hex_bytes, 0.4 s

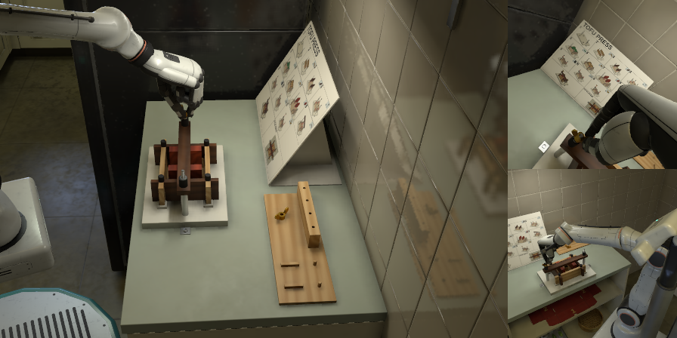R -145 790 1213, 9 100 1, 96 -9 25, 0, tips 21 57 176, 23 76 178, 9 64 89, -14 60 80, -31 60 73. Base. Camera 950, 2 62 78, 100 -3 0

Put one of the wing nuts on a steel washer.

8027C98028057B6B02FFF800800800800800800800800800800800800800800800800800800
